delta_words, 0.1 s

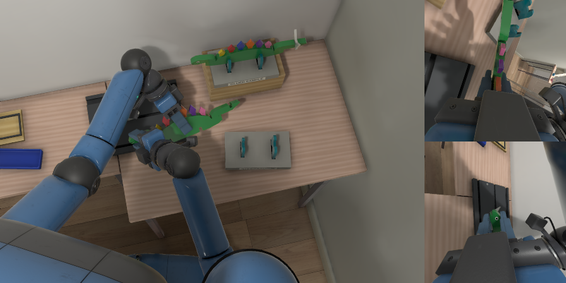R -186 1196 403, -58 66 48, -27 -71 65, 23. L -65 1225 451, 51 73 -46, 33 -65 -68, 19. Base. Camera 1336, 1 95 32, 100 -1 0

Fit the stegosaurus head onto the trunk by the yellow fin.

R right 1 down 3 near 4 close 23 L right 0 close 19 B500500500
